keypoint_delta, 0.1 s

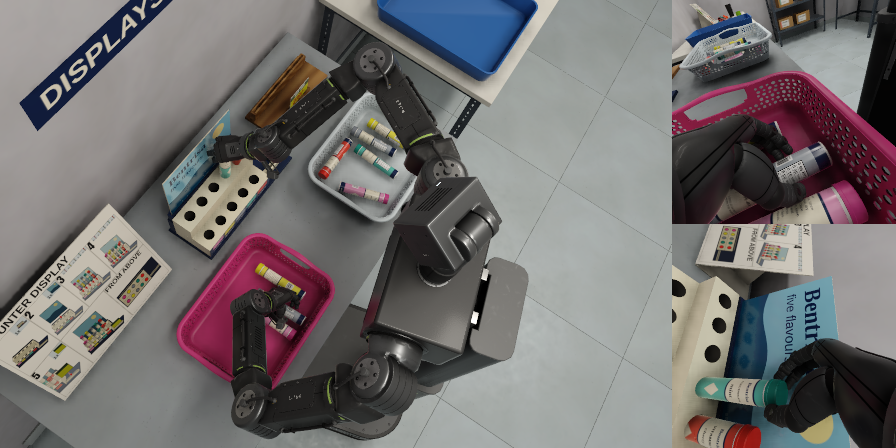R -93 1393 717, -17 85 50, -95 -2 -30, 25, tips 13 20 104, 20 57 105, 5 57 105, -9 36 47, -18 35 42. L 98 1609 356, 29 91 -29, -49 -12 -86, 34, tips 13 -16 104, 20 -63 106, 5 -63 105, -8 -34 55, -18 -33 50. Base. Camera 1641, 13 93 36, 99 -14 0

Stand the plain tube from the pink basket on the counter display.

R496506502489501495517502503t502520494i498489497m500490496r500500500l500500500 L500500500t500500500i500499500m500500500r500500500l500500499
